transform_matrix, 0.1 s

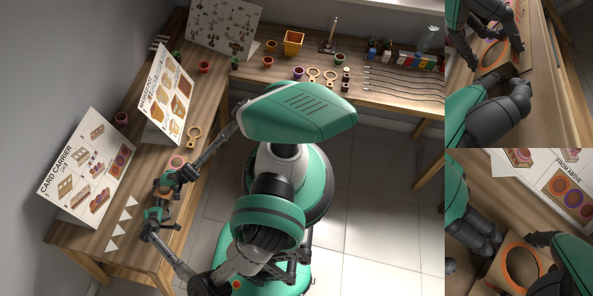R 429 -55 783, -2 -2 -100, 100 -7 -2, 79, tips 21 27 124, 24 121 117, 6 123 122, -10 38 103, -21 39 60. L 437 76 743, 3 -3 -100, -30 95 -4, 47, tips 52 -87 76, 25 -142 98, 3 -155 99, -10 -38 59, -21 -38 55. Base. Camera 45 567 2153, 13 -54 -83, -97 -23 0
right matrix: 0.066 0.998 -0.017 0.429 0.998 -0.066 -0.019 -0.055 -0.020 -0.016 -1.000 0.783; gripper: 0.079; thumb: 0.021 0.027 0.124; index: 0.024 0.121 0.117; middle: 0.006 0.123 0.122; ring: -0.010 0.038 0.103; little: -0.021 0.039 0.060
left matrix: -0.953 -0.301 0.030 0.437 -0.301 0.953 -0.031 0.076 -0.020 -0.038 -0.999 0.743; gripper: 0.047; thumb: 0.052 -0.087 0.076; index: 0.025 -0.142 0.098; middle: 0.003 -0.155 0.099; ring: -0.010 -0.038 0.059; little: -0.021 -0.038 0.055
base: 0.000 0.000 0.000

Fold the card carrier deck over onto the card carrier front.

right matrix: 0.067 0.998 -0.020 0.434 0.998 -0.068 -0.013 -0.058 -0.014 -0.019 -1.000 0.781; gripper: 0.064; thumb: 0.019 0.043 0.120; index: 0.023 0.114 0.121; ring: -0.012 0.049 0.111
left matrix: -0.954 -0.301 -0.007 0.433 -0.301 0.953 0.046 0.082 -0.007 0.046 -0.999 0.728; gripper: 0.032; index: 0.027 -0.129 0.110; middle: 0.006 -0.142 0.113; little: -0.020 -0.037 0.054
